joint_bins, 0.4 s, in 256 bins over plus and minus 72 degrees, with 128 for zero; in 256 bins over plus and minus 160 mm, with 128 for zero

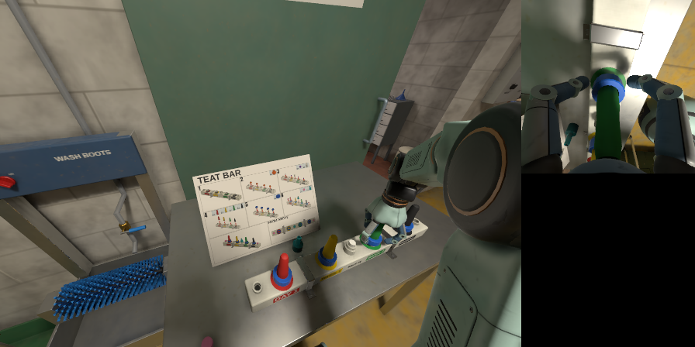R joints 48 4 113 10 56 149, 271 -290 91, 0 0 -100, -93 37 0, 63, tips 0 -39 146, 35 19 146, -34 20 146. Torso joints 127. Base. Camera 71 178 574, 77 -29 -56, -36 -93 0

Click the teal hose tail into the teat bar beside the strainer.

130 122 118 127 144 129 112 128 128 128 128 128 128 128 128 128 128 128 128 128
